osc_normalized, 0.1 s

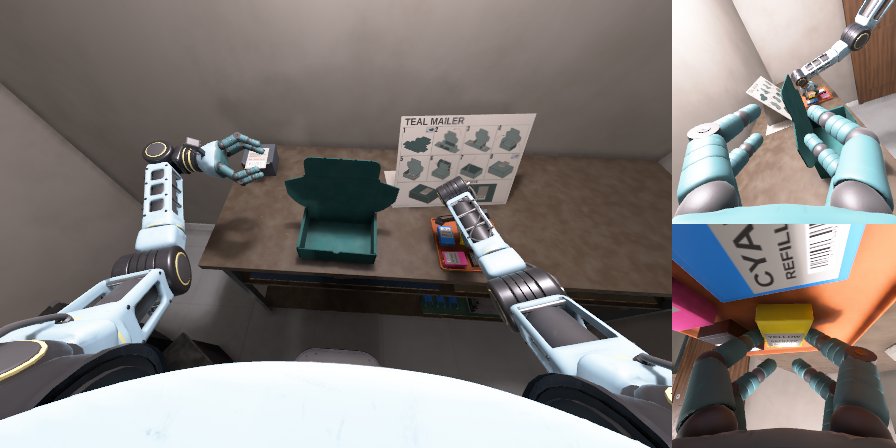R 509 -427 835, -17 -65 -74, 97 -26 0, 39, tips 19 -27 131, 19 28 131, -19 17 128, -19 -16 128. L 556 231 1074, 10 -99 -4, -90 -8 -43, 48, tips 18 32 130, 19 -32 131, -19 -32 131, -19 32 131. Base. Head 4 56. Camera 125 5 1453, 55 3 -83, 6 -100 0

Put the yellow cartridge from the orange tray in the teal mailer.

[0.000, 0.001, 0.107, 0.000, 0.000, 0.000, 0.57, 0.000, 0.000, 0.000, 0.000, 0.000, 0.000, 0.000, 0.000, 0.000, 0.000, 0.000, 0.000, 0.000, 0.000, 0.000, 0.000, 0.000, 0.000, 0.14, 0.000, 0.000, 0.000, 0.000, 0.000, 0.000, 0.000, 0.000, 0.000, 0.000, 0.000, 0.000, 0.000, 0.000, 0.000, 0.000, 0.000]
